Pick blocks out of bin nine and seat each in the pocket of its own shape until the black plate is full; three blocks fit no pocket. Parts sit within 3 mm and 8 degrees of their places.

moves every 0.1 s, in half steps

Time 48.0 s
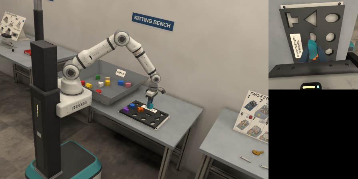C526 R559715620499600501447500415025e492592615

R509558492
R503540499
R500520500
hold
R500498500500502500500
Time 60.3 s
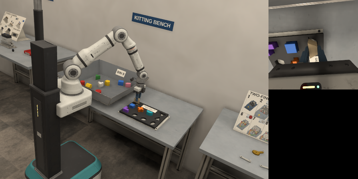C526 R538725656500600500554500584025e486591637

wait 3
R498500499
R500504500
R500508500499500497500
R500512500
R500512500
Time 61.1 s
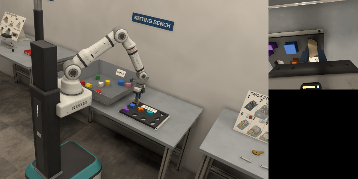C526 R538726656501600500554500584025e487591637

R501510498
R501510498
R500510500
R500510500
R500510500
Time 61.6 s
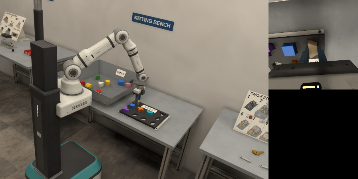C526 R538729656501600500554500584025e488593638

R500508500
R500506500
R500504500
R500502500
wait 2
R500502500500500500510
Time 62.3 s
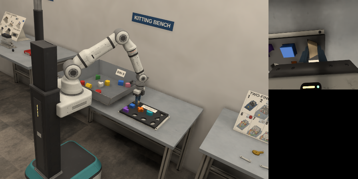C526 R538731656501600500554500584025e489594638

R500502500500500500509
hold
hold
hold
hold
R500488500
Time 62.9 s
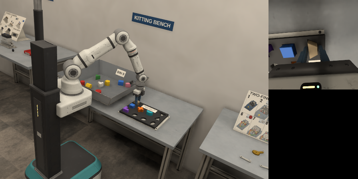C526 R538731656501600500554500584034e489595638

R500468500
R497440501
R494414504500502500500
R487400513500508500529
R477400526500514500500
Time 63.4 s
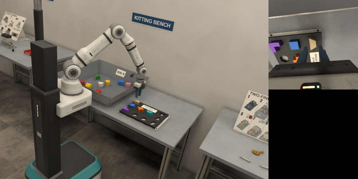C526 R537713658502600500556499583035e480583635

R463412542500516500500
R448428556499518502500
R437448568499518502500
R431468574500518500500
R428486577502518501500
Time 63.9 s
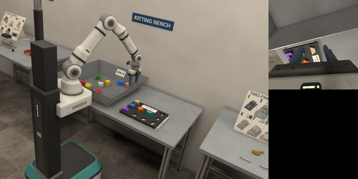C526 R522696674502600499569499572063e464573639

R427498581501520503500
R427506581499520502500
R427510581500518500500
R425514579502518501500
R425514578502518501500
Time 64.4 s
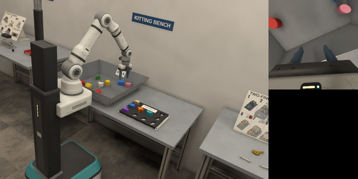C526 R502697696501600500581499559063e455572650

R427514579500518500500
R427514581500518500500
R427514581501520503500
R427516579501520503500
R427516579502518501500
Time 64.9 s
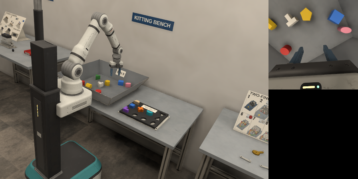C526 R482701718501600500590500543063e447576663

R427516581500518500500
R427516581500518500500
R427518579502518501500
R427518579502518501500
R427518579502518501500
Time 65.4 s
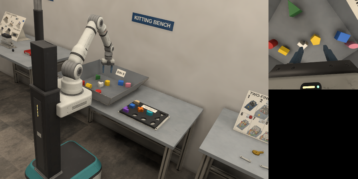C526 R462706740501600500596499527063e439584676

R427522579502518501500
R427524579501518503500
R431526574499514502500
R440532566500510500500
R456536549
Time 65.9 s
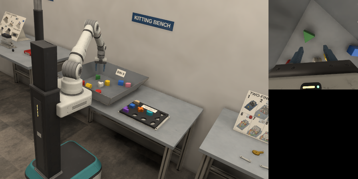C526 R444713761500600499599500513063e430597690

R477536524
R494528506
hold
R500502500
hold
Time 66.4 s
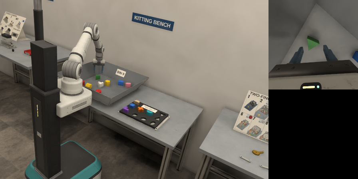C526 R441719764500600500599500512063e428601693

hold
R502510501
R502524501
R502538501
R500542500
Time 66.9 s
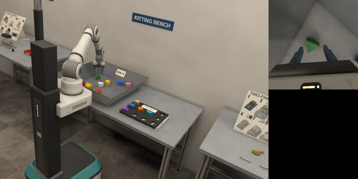C526 R441725764500600500599500512063e429604695

R500538500
R500530500
R500522500
R500514500
hold
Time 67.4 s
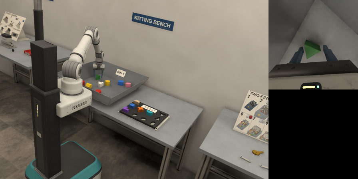C526 R441732764500600500599500512063e429609697

hold
R500500500500502500460
R500500500500502500460
R500500500500500500460
R501500498500500500460
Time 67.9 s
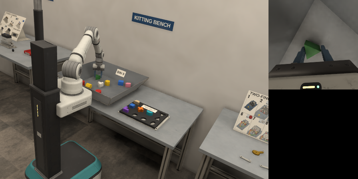C526 R441732764500600500599500512045e429610697

R501500498500500500460
R500500500500500500490
R500500500500500500490
R500500500500500500490
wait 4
R498478499
R501454498
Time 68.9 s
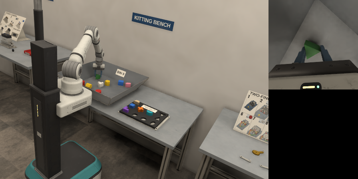C526 R441729764500600500599500512044e429608697

R506426494
R514410484500502500500
R530412466500506500500
R545424446500512500500
R557442435500516500500
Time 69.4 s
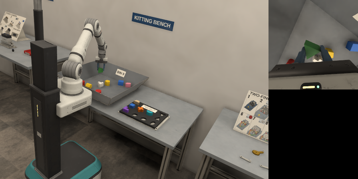C526 R449707755500600501600500505044e431592686

R564454428500516500500
R566464423498518499500
R568468421498518499500
R568474421498518499500
R570480422500518500500
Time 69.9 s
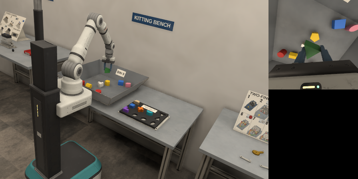C526 R467699734500600501599500489044e439579671

R571482420500518500500
R569484420498518499500
R569486420498518499500
R571490420498518499500
R571490420500520500500
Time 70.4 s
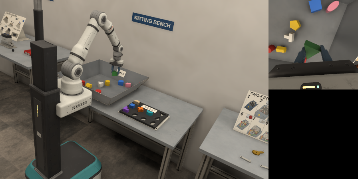C526 R486695712500600500596500472044e447573658

R571492420500520500500
R571494420498518499500
R571496420498518499500
R571496420500518500500
R569496418500518500500
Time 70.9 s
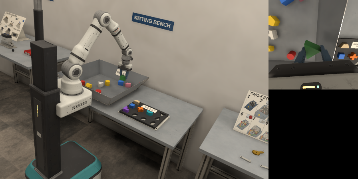C526 R503694692499600501590501457044e455571646

R571496418498518499500
R571498420498518499500
R571500420498518499500
R571500420498518499500
R571502420500518500500
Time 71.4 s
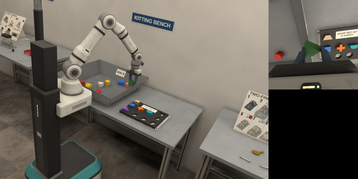C526 R523694670499600500581501442044e464572637

R571504420501518498500
R571504420499518497500
R571504420498518499500
R571508420500518500500
R571510420500520500500
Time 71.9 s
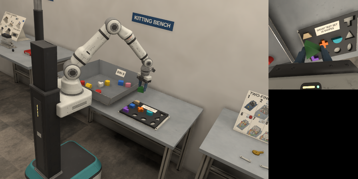C526 R544696645499600501569501428044e474576627

R571512420498520499500
R571514420498518499500
R571518420501518498500
R568522421501518498500
R568528423498518499500
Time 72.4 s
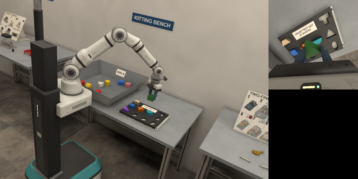C526 R562700623499600501555501417044e487586617

R567536425498518499500
R563550430500514500500
R554560438500512500500
R540572456499508497500
R523576474499504497500
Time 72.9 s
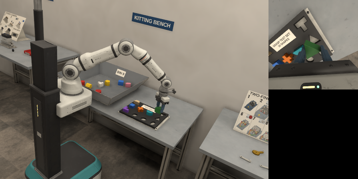C526 R576716607499600500545501411044e500603608

R510564489
R503544497
R499522502
R499506502
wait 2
R498502499
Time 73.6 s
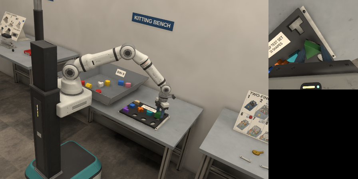C526 R577725607500600500545500411044e504609608

R496506499
R496510499501498498500
R498510499
R500510500500500500500
R501510498
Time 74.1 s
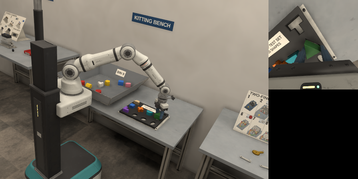C526 R577727606500600500546500411044e504610607

R500510500
R500510500
R500510500
R500510500
R500506500
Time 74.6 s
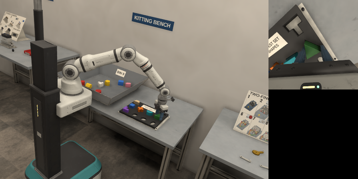C526 R577730606500600500546500411044e505612607

R498504499
R498504499
hold
R500502500
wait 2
R500502500500500500510
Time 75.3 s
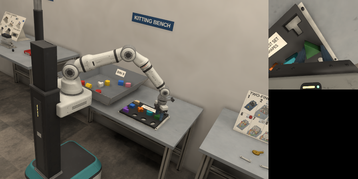C526 R577731606500600500546500411044e505613607

hold
hold
hold
R500488500
R500466500
